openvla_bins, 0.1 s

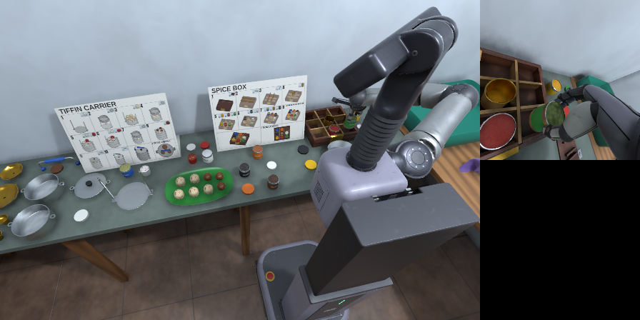R 504 -193 1160, 2 62 78, 62 -62 48, 39, tips 13 13 104, 21 64 105, 5 65 106, -8 36 47. Base. Camera 916, -2 -62 -78

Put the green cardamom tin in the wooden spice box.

128 133 135 128 128 128 78 128 128 128 128 128 128 128 128 128 128 128 128 128 128 128
